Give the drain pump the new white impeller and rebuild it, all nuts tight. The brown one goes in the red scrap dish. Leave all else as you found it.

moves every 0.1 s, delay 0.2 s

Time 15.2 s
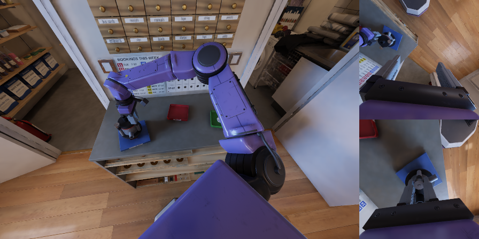C551 R443620350500600500510500401024e522541338 L389539300500600500423500436094e427513231 E460550

R500500499499426500500
R500500499499426500500
R500500499499426500500
R500500499500426500500
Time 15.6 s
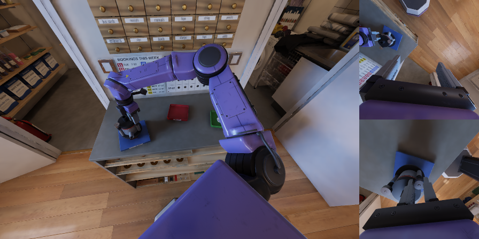C551 R443620350500600500584500445024e523542339 L389539300500600500423500436094e426513231 E460550

R500500499500426500500
R500500499500426500500
R500500499500426500500
R500500499500426500500
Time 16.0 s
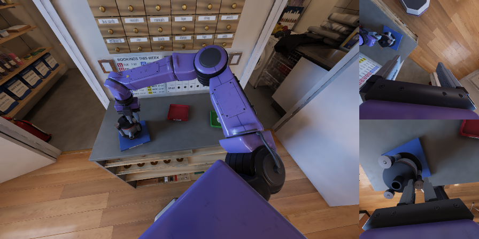C551 R443620350500600500595500530024e523543339 L389539300500600500423500436094e426513231 E460550

R500500499500426500500
R500500499500425500500
R500500499500425500500
R500499499500426500500
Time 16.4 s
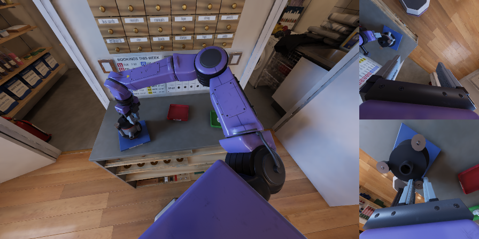C551 R443620350500600500536500593024e524544340 L389539300500600500423500436094e426513231 E460550

R500499499500426500500e499498499
R500499499500426500500
R500499499500426500500
R500499499500426500500
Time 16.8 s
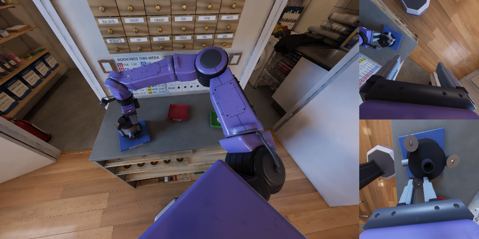C551 R443620350500600500450500587024e524544340 L389539300500600500423500436094e427513231 E460550

R500499499500426500500
R500499499500426500500
R500499499500426500500
R500499499500426500500
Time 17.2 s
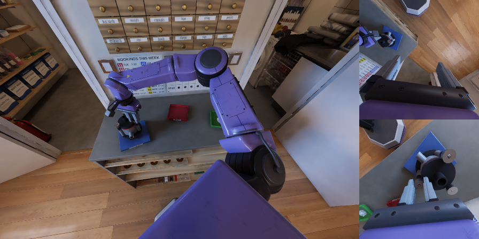C551 R443620350500600500401500515024e524544340 L389539300500600500423500436094e427513231 E460550

R500499499500429500500
R500499499500450500500
R500499499500478500514
R500499499500518500500
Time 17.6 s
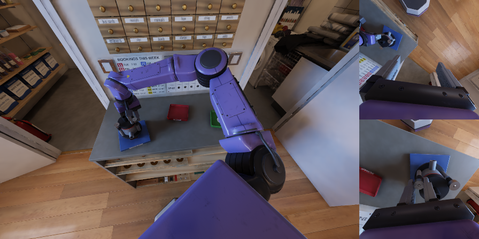C551 R443620350500600500425500434024e524545340 L389539300500600500423500436094e427513231 E460550

R500500499500548500500
R500500500500568500500
R500501500500573500500
R500500501500574500500e499497498
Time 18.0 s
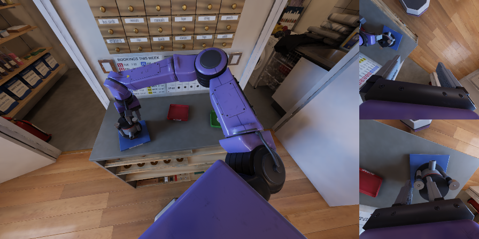C551 R443619350500600500412500452038e524545341 L389539300500600500423500436094e427513231 E460550

R500500500500574500500
R500499500500575500500
R500499499500575500500
R500500500500575500500
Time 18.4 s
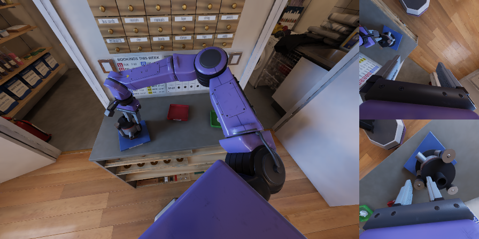C551 R443619350500600500408500538038e524544340 L389539300500600500423500436094e426513231 E460550

R500500500500574500500
R500500500500574500500
R500500500500574500500
R501500500500575500500
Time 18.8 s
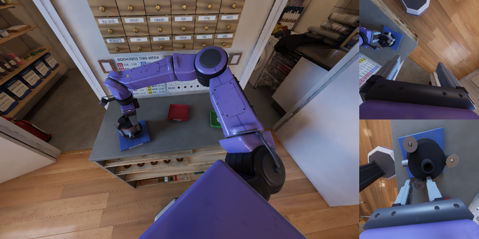C551 R443619350500600500473500596038e524544340 L389539300500600500423500436094e426513231 E460550

R501500500500575500500
R500500500500575500500e498495497
R500500500500574499500
R500500500500574499500
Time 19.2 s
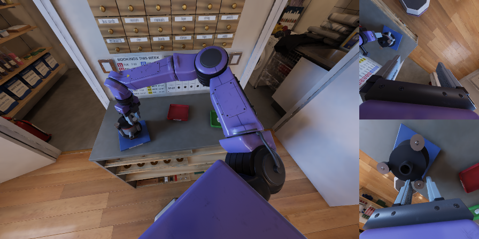C551 R443619350500600500558500581038e524544340 L389539300500600500423500436094e427513231 E460550

R500499499500574499500
R500500500501575500500
R500500500501575500500
R500500500500575500500
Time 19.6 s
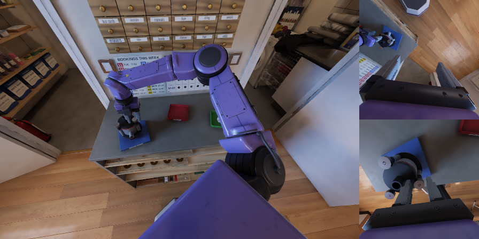C551 R443619350500600500600500506038e523542339 L389539300500600500423500436094e427513231 E460550

R500500499500570500500
R500500500500549500500
R500500500500525500500
hold
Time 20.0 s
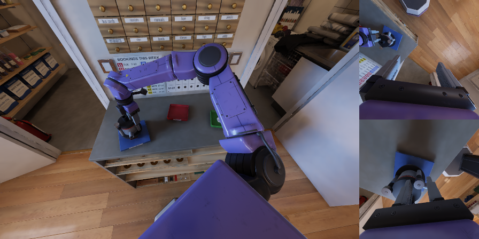C551 R443619350500600500568500427038e523542338 L389539300500600500423500436094e426513231 E460550

hold
hold
R500500499500475500462
R501500499500450500500
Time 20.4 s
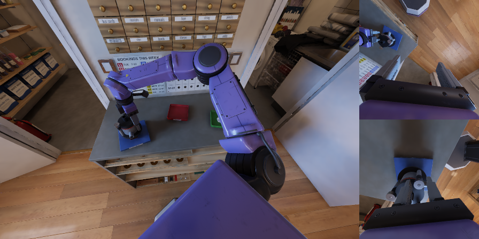C551 R443619350500600500558500419038e523541338 L389539300500600500423500436094e426513231 E460550

R501500499500430500500
R501500499500426500500
R501500499500426500500
R500500499500426500500
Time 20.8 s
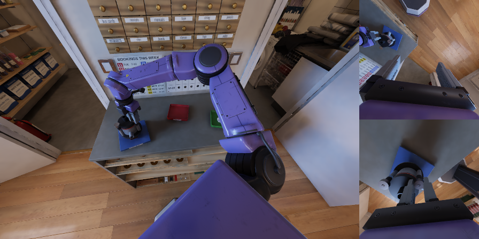C551 R443619350500600500593500463025e523542339 L389539300500600500423500436094e427513231 E460550

R500500499500426500500
R500500499500425500500
R500500499500425500500
R500500499500425500500
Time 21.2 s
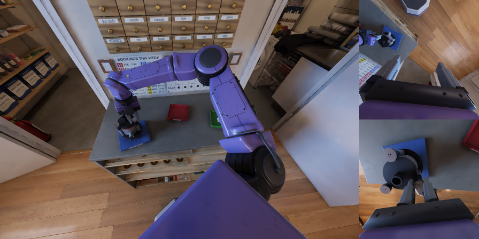C551 R443619350500600500587500549025e523543339 L389539300500600500423500436094e426513231 E460550

R500500499500426500500
R500500499500426500500
R500500499500425500500
R500500499500425500500e500498499
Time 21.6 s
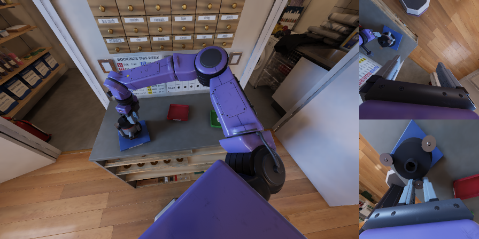C551 R443619350500600500516500599025e524544340 L389539300500600500423500436094e426513231 E460550

R500500499500425500500
R500500499500426500500
R500500499500426500500
R500500499500426500500
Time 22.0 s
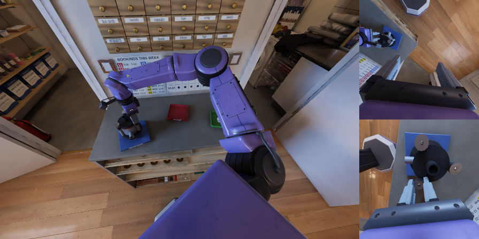C551 R443619350500600500432500574025e524544340 L389539300500600500423500436094e426513231 E460550

R500500499500425500500
R500500499500425500500
R500500499500425500500
R500500499500430500500
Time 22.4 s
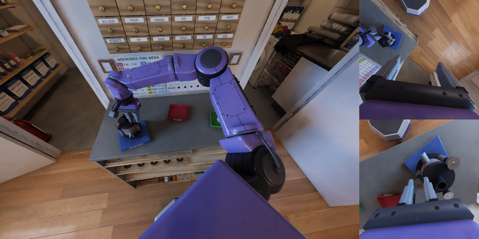C551 R443619350500600500400500493025e524544340 L389539300500600500423500436094e427513231 E460550

R500500499500450500500
R501500499500478500513
R501500499500517500500
R500500499500548500500
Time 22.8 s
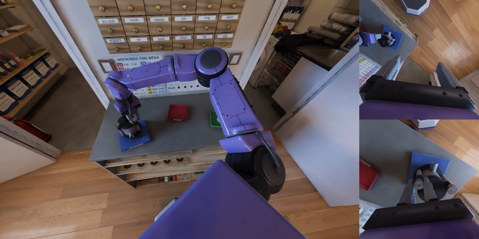C551 R443619350500600500432500427025e524545340 L389539300500600500423500436094e427513231 E460550

R500499500500568500500
R500499500500574500500
R500500500500575500500e499496498
R500500500500575500500
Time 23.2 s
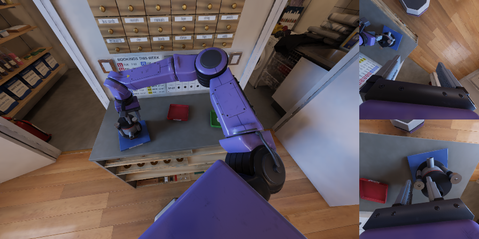C551 R443619350500600500404500473038e524545340 L389539300500600500423500436094e426513231 E460550

R500500500500574500500
R500499500500574500500
R500500500500574500500
R500500500500575500500
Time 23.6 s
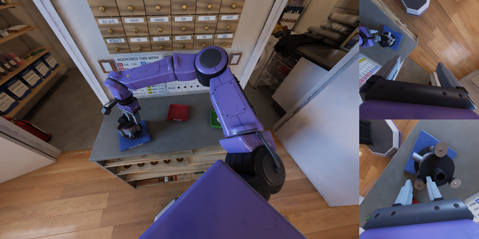C551 R443619350500600500419500558038e524544340 L389539300500600500423500436094e427513231 E460550

R500500500500575500500
R500500500500575500500
R500500499500574500500
R500500499500574500500
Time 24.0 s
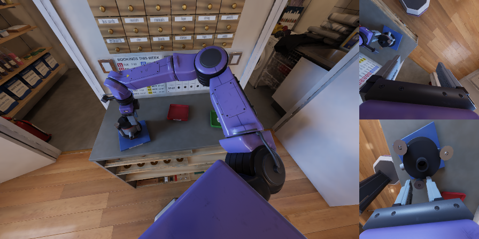C551 R443619350500600500495500600038e524544340 L389539300500600500423500436094e427513231 E460550

R500500500500574500500
R500500500500575500500
R500500500500575499500e498495497
R500500500500574499500
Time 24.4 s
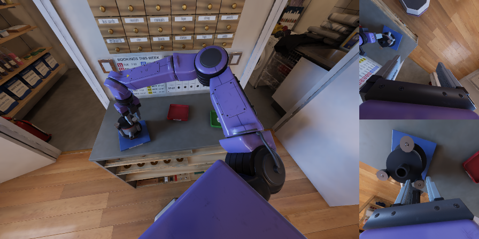C551 R443619350500600500575500566038e524544340 L389539300500600500423500436094e427513231 E460550

R500500500500574499500
R500499500500574500500
R501500500501575500500
R501500500500570500500
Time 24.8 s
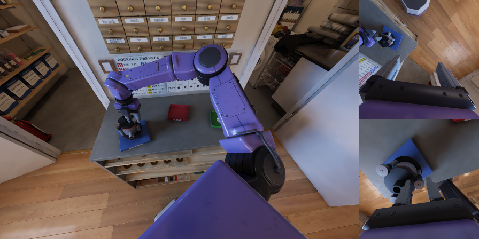C551 R443619350500600500599500483038e523543339 L389539300500600500423500436094e427513231 E460550

R501500500500550500500
R500499500500521500462
R499499500500483500500
R500500499500452500500
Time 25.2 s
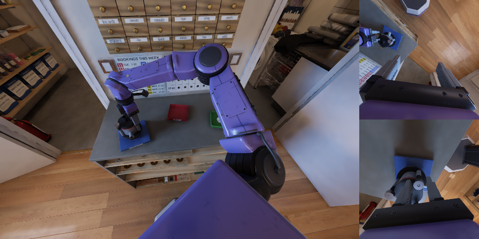C551 R443619350500600500560500420038e523542339 L389539300500600500423500436094e426513231 E460550

R500500499500432500500
R500500499500426500500
R500500499500425500500
R500500498500425500500
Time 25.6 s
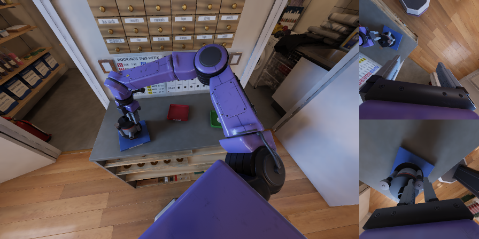C551 R443619350500600500593500462024e523542339 L389539300500600500423500436094e427513230 E460550

R500500498500425500500
R501500498500425500500
R501500499500425500500
R501500499500426500500
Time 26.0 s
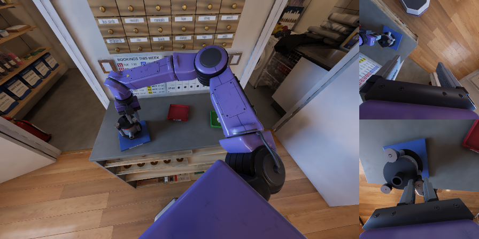C551 R443619350500600500587500549024e524543339 L389539300500600500423500436094e427513230 E460550

R501500499500426500500
R501500499500426500500
R501500499500425500500
R501500499500425500500
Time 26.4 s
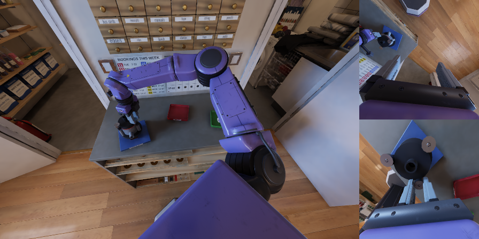C551 R443619350500600500516500599024e524544340 L389539300500600500423500436094e427513231 E460550

R501500499500425500500
R501500499500426500500
R501500499500426500500e500498499
R501500499500426500500
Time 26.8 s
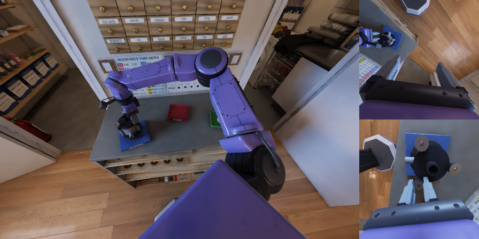C551 R443619350500600500432500574024e524545340 L389539300500600500423500436094e427513231 E460550

R501500500500425500500
R500500500500425500500
R500500500500425500500
R500500500500430500500
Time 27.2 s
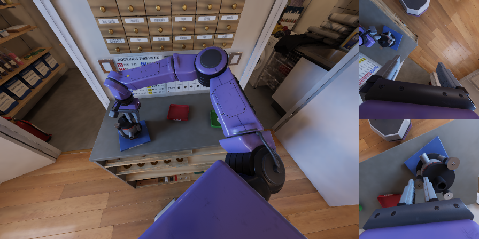C551 R443619350500600500400500493024e524544340 L389539300500600500423500436094e427513231 E460550

R500500500500450500500
hold
hold
R500500499500499500500
